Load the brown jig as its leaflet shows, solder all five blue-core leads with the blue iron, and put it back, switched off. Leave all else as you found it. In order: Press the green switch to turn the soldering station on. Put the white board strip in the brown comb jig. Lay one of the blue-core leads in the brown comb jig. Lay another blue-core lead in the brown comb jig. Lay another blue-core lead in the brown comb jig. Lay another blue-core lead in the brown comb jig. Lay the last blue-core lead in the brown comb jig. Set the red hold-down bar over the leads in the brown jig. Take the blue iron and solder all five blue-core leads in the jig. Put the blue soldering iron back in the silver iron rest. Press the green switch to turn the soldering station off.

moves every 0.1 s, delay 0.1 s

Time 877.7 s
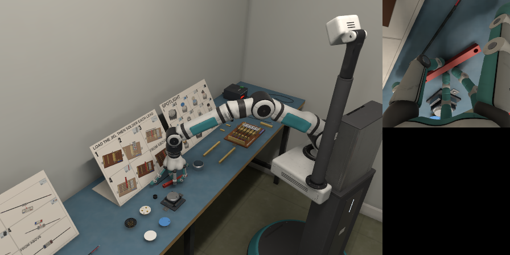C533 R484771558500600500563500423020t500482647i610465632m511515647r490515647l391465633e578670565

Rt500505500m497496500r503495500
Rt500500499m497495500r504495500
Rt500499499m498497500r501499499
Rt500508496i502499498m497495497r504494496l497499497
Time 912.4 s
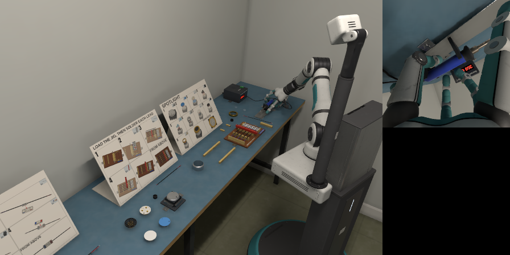C533 R635763747446574539439433543036t500474647i611464631m515521647r485521646l390464632e663657640

Ri503499497
R502495497l498500498
R507486493i501500499l499500499
R512477490i502500498
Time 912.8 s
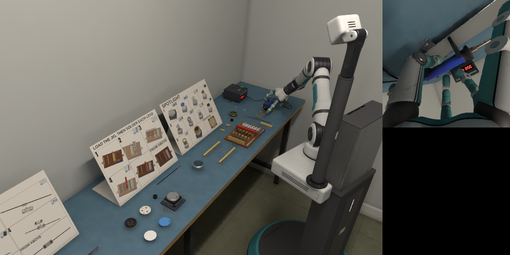C533 R636762746446575538439433543036t500474647i612463630m515521647r485521646l387464629e663656640

R513473490501500499500
R509472492502498497500
R502473496503496495500
R494474502504494493500
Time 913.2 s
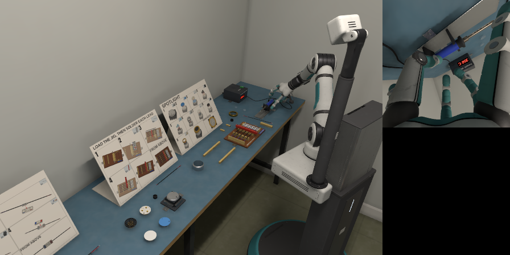C533 R640749743448575539435435539036t500474647i611464631m515521647r485521646l387464629e664648632

R486476507506492490500
R479477511508490487500
R473477515510489485500
R467477519512487483500
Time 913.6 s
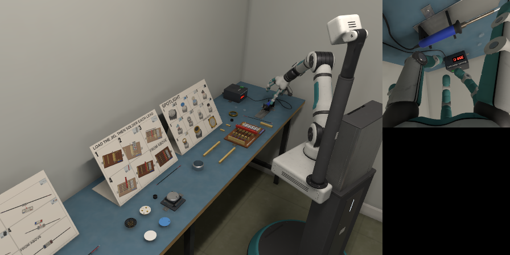C533 R632740748456580541419445522036t500474647i611464631m515521647r485521646l387464629e658646630

R462478522513486481500
R459481524513485480500
R459484525513485480500
R461488525513486482500
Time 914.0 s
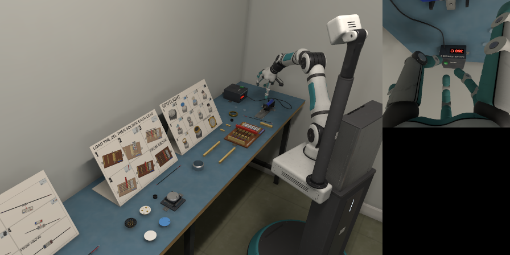C533 R615732759471582548405470493036t500474647i611464631m515521647r485521646l387464629e648649633

R465491524512487483500
R470496522510489485500
R476502520508492489500
R482508518506494492500
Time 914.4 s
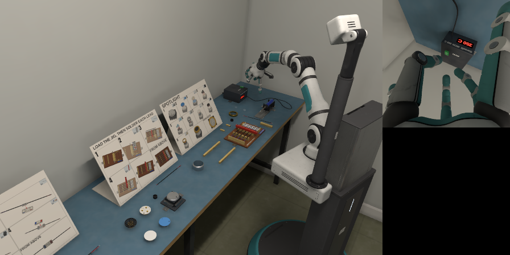C533 R602730770480580556404494474036t500474647i611464631m515521647r485521646l387464629e639657638

R487512515504496495500
R492511510503498498500
R497505504
hold
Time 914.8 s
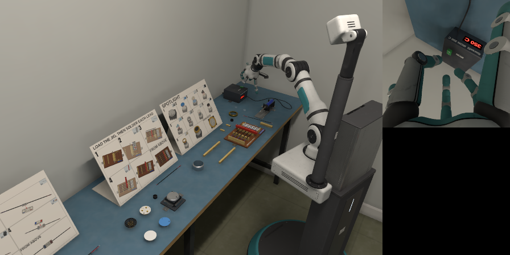C533 R598735775482579559405500470036t500474647i611464631m515521647r485521646l387464629e636663642

R501498499
hold
Rt500502500i500499500r500500501l503501503
Rt500512500i484506513m498498501r501500503l520508516
Rt500532495i451519525m499500507r502499505l551521527
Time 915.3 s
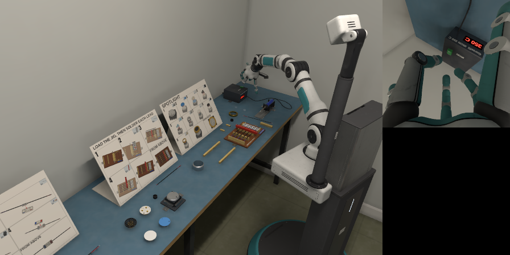C533 R598735775481579559405500470035t500475647i610464632m515521647r485521647l389464631e637663642

Rt500541489i432526524m499500508r503500507l570528524
Rt500538484i437524513r502501506l562525513
Rm500501502r502500503l540516502
Rt500511492m499499501l518507499
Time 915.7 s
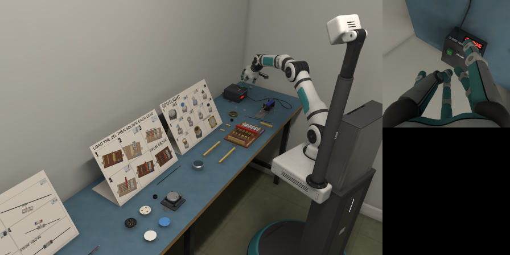C533 R598735775481579559405500470033t500519635i544490658m515522655r486523655l457492658e637663642

Rt500499500i488504498m498498499r502498499l510503498
Rt500496503i487503492m496495493r504494493l511502493
Rt500484512i489501477m497495478r501495479l511499477
Rt500477515i497497461m501500462r498498462l505496461
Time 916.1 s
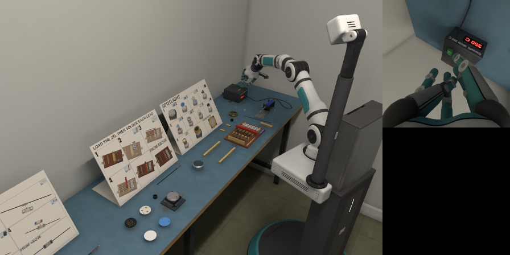C533 R598735775481579559405500470025t500522634i523496652m511517651r491517651l476498652e637663642

Ri505495464m506507462r494506464l495494461
Rt500486508
Ri506497490m502505491r497506488
Rt500498500i503499495m501503497r498504495l497499497
